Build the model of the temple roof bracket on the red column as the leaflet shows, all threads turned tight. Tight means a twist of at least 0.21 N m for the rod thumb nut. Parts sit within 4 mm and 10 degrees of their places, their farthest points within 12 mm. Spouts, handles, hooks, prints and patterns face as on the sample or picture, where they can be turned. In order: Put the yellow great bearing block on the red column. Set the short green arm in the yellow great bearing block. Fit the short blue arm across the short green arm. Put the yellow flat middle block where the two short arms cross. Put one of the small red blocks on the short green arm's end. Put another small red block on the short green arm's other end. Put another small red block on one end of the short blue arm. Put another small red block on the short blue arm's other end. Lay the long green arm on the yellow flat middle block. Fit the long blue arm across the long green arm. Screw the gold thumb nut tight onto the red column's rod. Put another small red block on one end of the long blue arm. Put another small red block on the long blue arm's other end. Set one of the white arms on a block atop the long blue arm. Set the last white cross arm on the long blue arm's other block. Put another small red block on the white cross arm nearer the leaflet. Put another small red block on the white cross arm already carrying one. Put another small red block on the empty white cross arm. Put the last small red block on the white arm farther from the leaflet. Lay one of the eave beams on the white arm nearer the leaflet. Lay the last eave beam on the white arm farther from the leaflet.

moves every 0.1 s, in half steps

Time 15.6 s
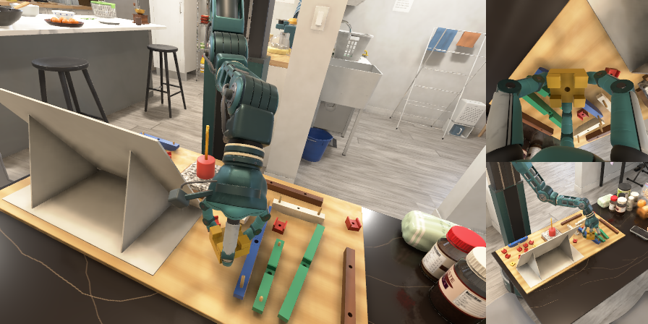C533 R507587320499600500510500599055t500462652i534519652m473515651e495525402

R509480496i481485493
Ri482485493
Ri482485493m509494496
Rt500515495i482485493
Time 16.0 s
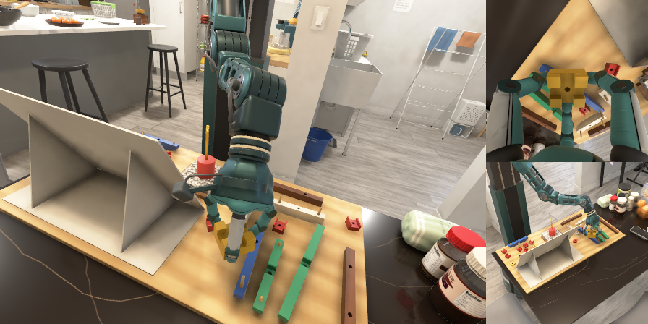C533 R508584319500600500512500599055t500462652i534519652m473515651e496524402

Ri483485493
R500490500500502500500t500516495i482485493m509494497e499488498
R500472500t500517495i481483492m511493496e499472498
R499456498t500518494i480482491e500458500
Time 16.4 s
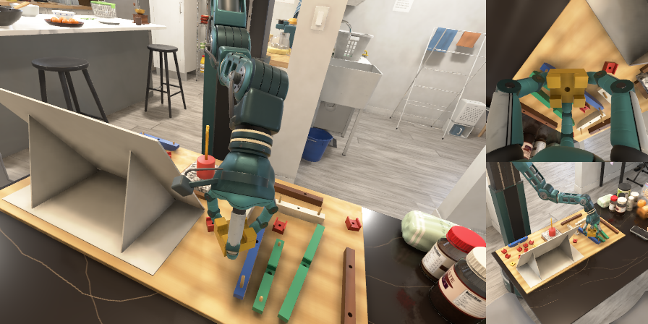C533 R508581319500600500513500599055t500462652i534519652m473515651e496522401

R500454500i480482491e500456500
R500460500i480482491e500458500
R500474500t500518495i480482492m511493496e500470500
Ri480482491m511493496
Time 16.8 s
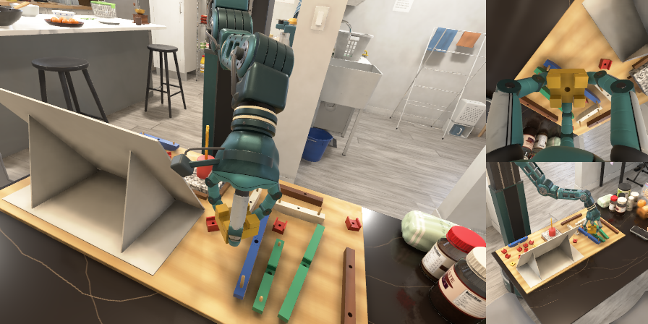C533 R508574319500600500512500599055t500462652i534519652m473515651e496514401

Ri480482491
Ri481482491m511493496
Ri481482492m510493497
Ri481482492
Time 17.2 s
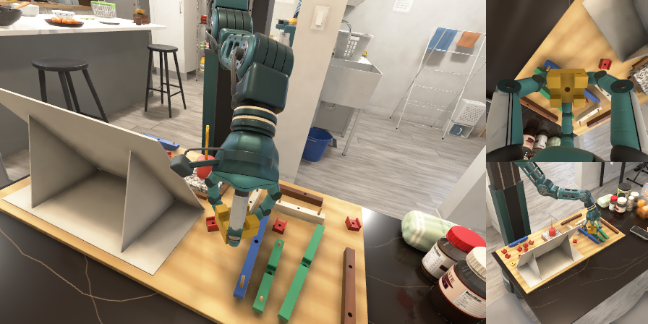C533 R508574319500600500513500599055t500462652i534519652m473515651e496513401

R497492507i481482492m510494497
R496482515500504500500t501517495i481482492
R489474534500510500500i482482492m509494497
R483472557500516500500i482482492m509494497
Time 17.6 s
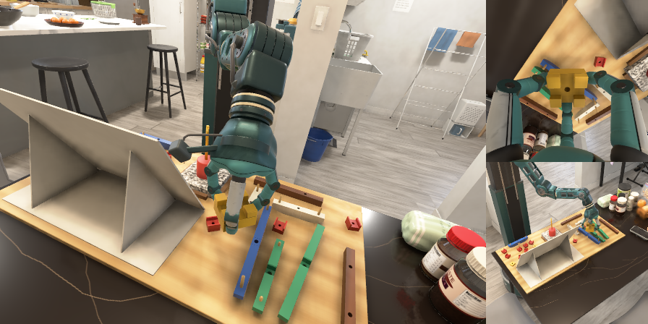C533 R507570324499600500517501599055t500462652i534519652m473515651e496516404

R476472582501524502500i482482492m508495497
R470472598501528502500i482482492m508495497
R466470607501532502500i483482492m508495497
R463472617503536501500i483482492
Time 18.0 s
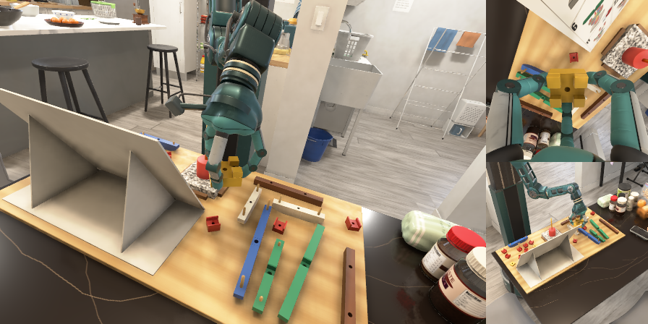C533 R501564344499600499537501593055t500462652i534519652m473516651e493524420

R463472620504538502500i483482492m508495497
R462472622504540502500t501517495i482481492
R463472620502540503500t501517495i482481492
R463476620502540503500t501517495i482481492m507495497
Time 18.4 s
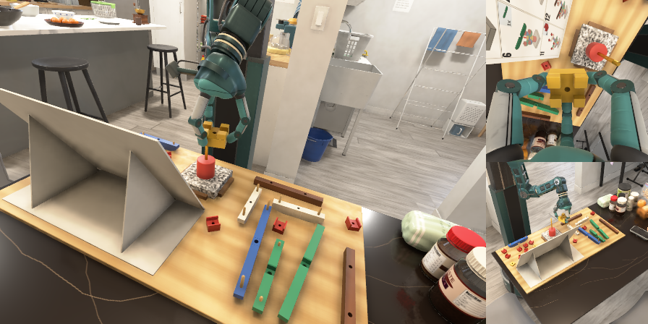C533 R493559368498600500561501580055t500462652i534519652m473516651e488528438

R468480609502538503500t501517495i482481492
R470486595502534503500t501517495i483481492
R478496571501526502500t501518495i482481492m507495498
R484508544503518501500t501518494i481480491m508495497
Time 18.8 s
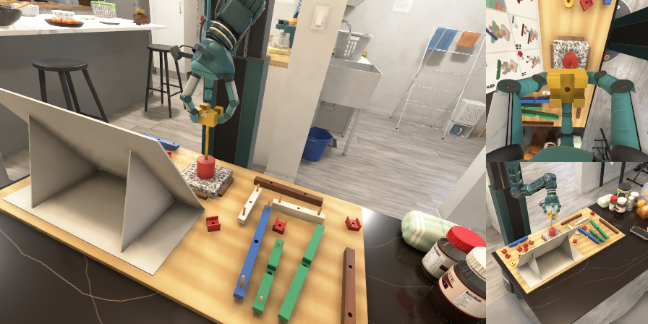C533 R487557386497600501576502565055t500462652i534519652m473516651e484529452

R493512522t501518494i482480491
Rt501518495i482480492m508495498
R501504502501500502500t501518495i482480492
Rt501518494i482480491
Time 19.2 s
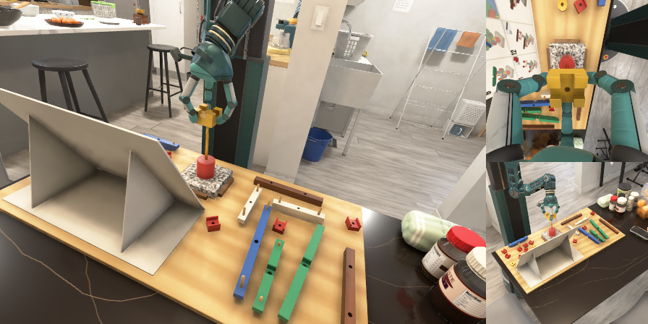C533 R487558388496600502578502563055t500462652i534519652m473516651e483529454

R500500500t501518494i482480491m507495497
Rt501517495i483480492m507495498
Rt501517495i483480492m506495498
Rt501517495i483480492
Rt501517495i483480492
R500502500499502498500t501517495i483480492m506496498
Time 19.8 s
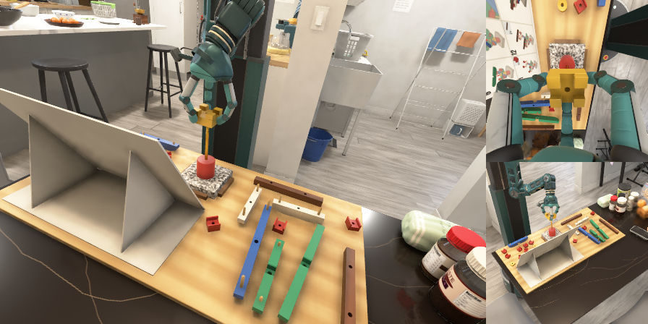C533 R487558388496600502578502563055t500462652i534519652m473516652e484529454

R500506500498504494500t501517495i483480492m506496498
R501512502497504492500t501517495i483480492m506496498
R501516502t501517495i483480492m506496498
R500516500t501517495i483480492m506496498
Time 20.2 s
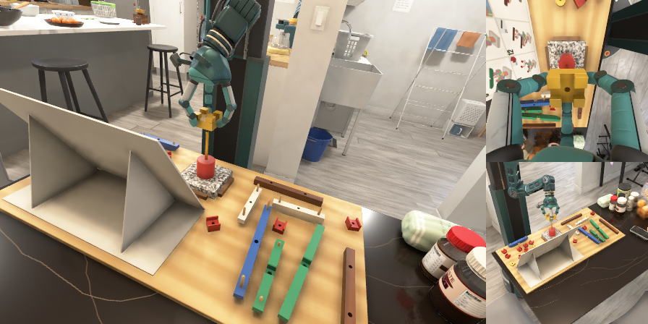C533 R487561388500600501579500561055t500462652i534519652m473516652e483529456

R500512500t501517495i483480492m506496498
R500508500t501517495i483480492m506496498
Rt501517495i483480492m506496498
Rt501517495i483480492m506495498
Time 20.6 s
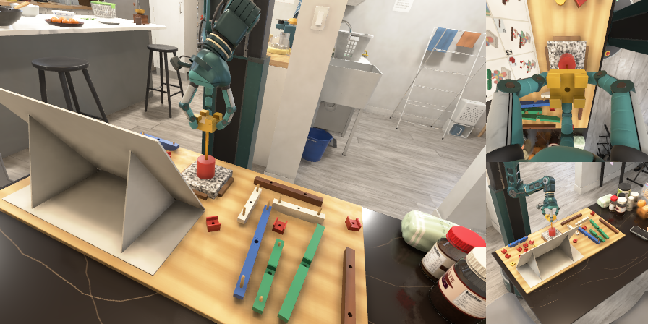C533 R487562388500600501579500561056t500462652i534519652m473516651e483529457

Rt501517495i483480492m506495498
Rt501517495i483480492m506495498
R498502501t501517495i483480492m506495498
R498508501t501517495i483480492m506495498
R498516501t501517495i483480492m506495498
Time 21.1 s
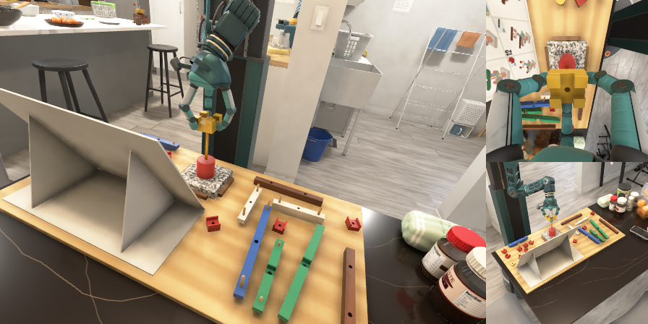C533 R487563388500600501579500561056t500462652i534519652m473516651e483529457

R498526501t501517495i483480492m506495498
R498532501503500501500t501517495i483480492m506495498
R497536502t501517495i483480492m506495498
R496536501t501517495i483480492m506495498
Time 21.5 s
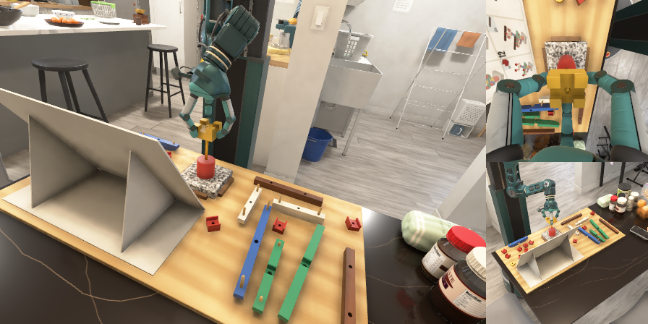C533 R487569388500600502579499561056t500462652i534519652m473516652e482528458

R497536502t501517495i483480492m506495498
R497538502t501517495i483480492m506495498
R497538502t501517495i483480492m506495498
R497538502t501517495i483480492m506495498
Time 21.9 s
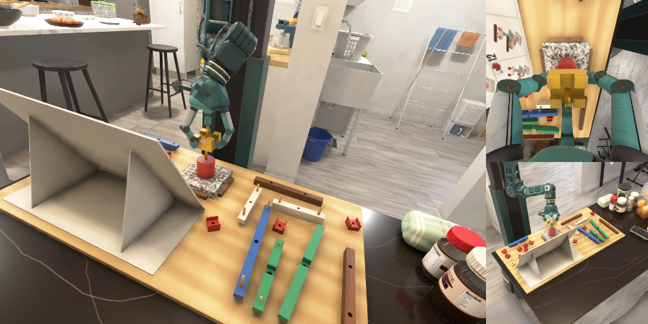C533 R487576388500600502579499561056t500462652i534519652m472516652e482528460

R497538502t501517495i483480492m506495498
R497536502t501517495i483480492m506495498
R496532501t501517495i483480492m506495498
R497526502t501517495i483480492m506495498
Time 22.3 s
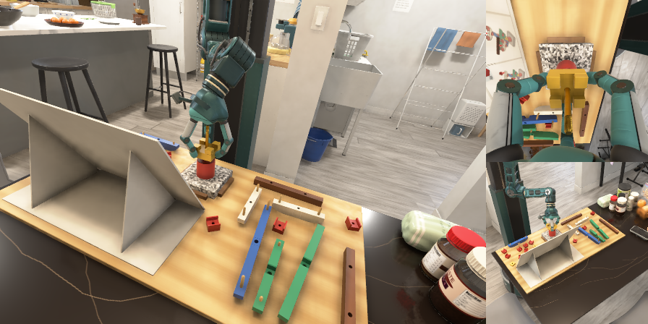C533 R487583388500600502579499561056t500462652i534519652m472516652e482528461

R497518502t501517495i483480492m506495498
R497512502t501517495i483481492m506495498
Rt501517495i483481492m506495498
Rt501517495i483481492m506495498
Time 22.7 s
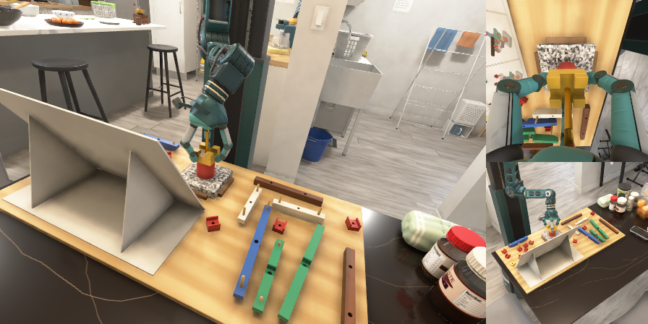C533 R487586388500600502579499561056t500462652i534519652m472516652e482528461

Rt501517495i483481492m506495498
Rt501517495i483481492m506495497
Rt500509498i491491497m503497499
Rt500499500i499500500m500500501
Ri501500500m499500500
Rt500499500i501501500m499501500
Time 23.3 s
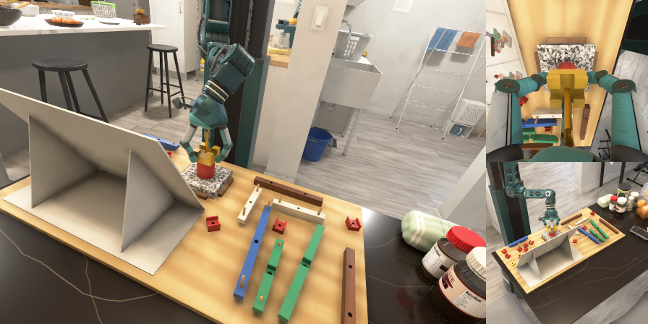C533 R487586388500600502579499561059t500460652i535520652m471517652e482528461

Rt500499500i501501500m498501500
Rt500498500i502501500m498501500
Rt500495500i504502500m492505500
Rm491505500
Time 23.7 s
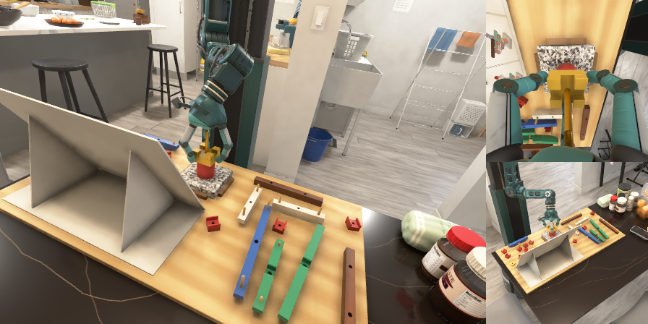C533 R487586388500600502579499561068t500456652i538522652m466520652e482528461

Rt500498500i501501500m494503500
Rt500501500
Ri499499500
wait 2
R500474500
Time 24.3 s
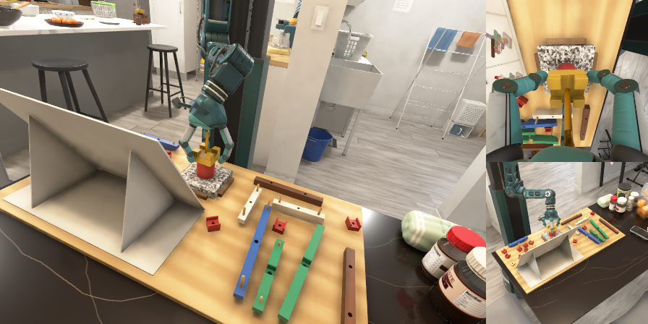C533 R487586388500600502579499561071t500456652i538522652m462522652e482528461

R505450497500496500500
R531436489499476498500
R564442476499452498500
R590466458500434500500
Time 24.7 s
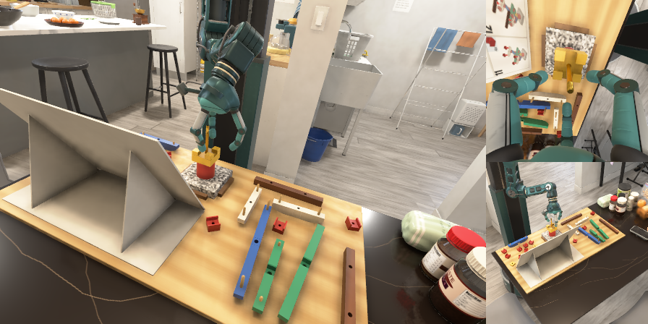C533 R495574385500600501564499577071t500456652i538522652m462522652e482528459

R602494440500428500500
R600514423501432497500
R592520411501440497500
R581522399499450498500
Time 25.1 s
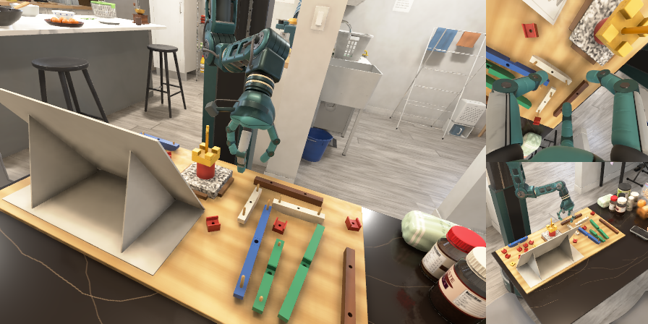C533 R515576369499600502523498597071t500456652i538522652m462522652e487529445

R572522393498456497500
R562522388498464497500
R554520386499470498500
R542516392499476498500
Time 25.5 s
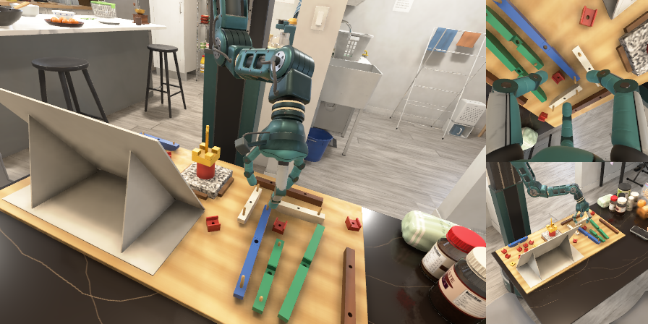C533 R528580347499600501498499600071t500456652i538522652m462522652e497525425

R533514398499480498500
R523512417497484499500
R517508436497488499500
R510506457499494498500
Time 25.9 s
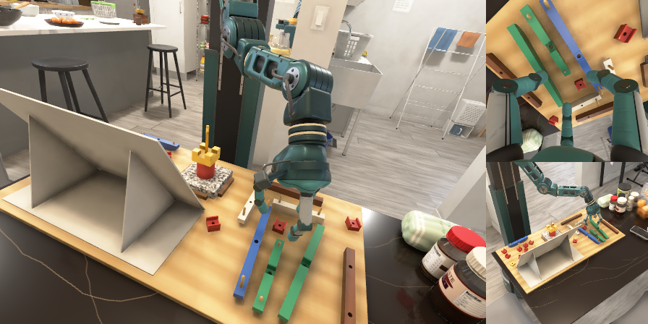C533 R533582331499600501487499599071t500456652i538522652m462522652e503517409

R504502471499496498500
R502502484
hold
hold
hold
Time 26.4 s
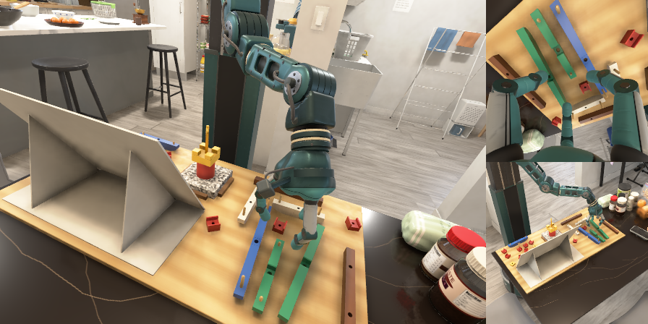C533 R533582328500600501485499599071t500456652i538522652m462522652e505514405

R500504500
R500518500e498520501
R500534500e499538503
R499546503e499550503
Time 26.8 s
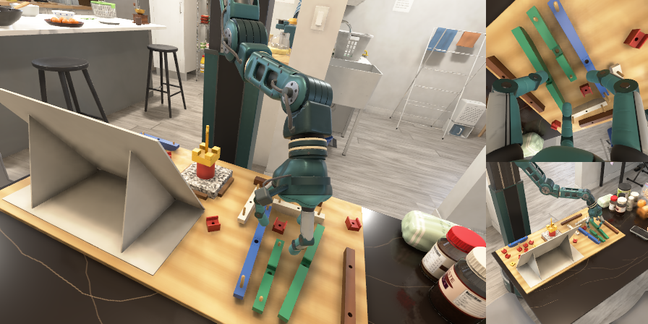C533 R533587328500600501486499599071t500456652i538522652m462522652e505518405

R500542500e498544501
R500532500e498534501
hold
hold
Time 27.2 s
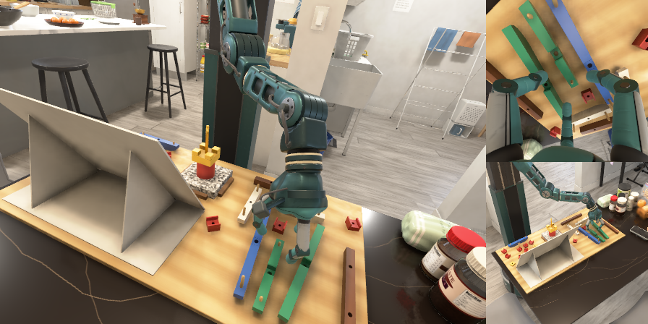C533 R533592328500600500486500599071t500456652i538522652m462522652e505525405

hold
hold
hold
R500504500t500503500i497498500m503498500
R500508500t500508500i492496500m508496500
